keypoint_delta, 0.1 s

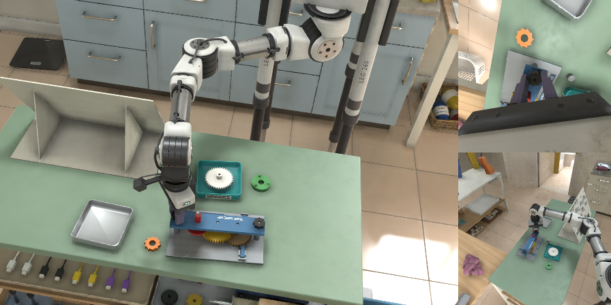R -68 1065 810, -1 100 0, -46 0 89, 26. Base. Camera 2008, 4 72 69, 100 -6 0

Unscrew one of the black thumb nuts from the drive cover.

R500500500495500530505500470 B500500500
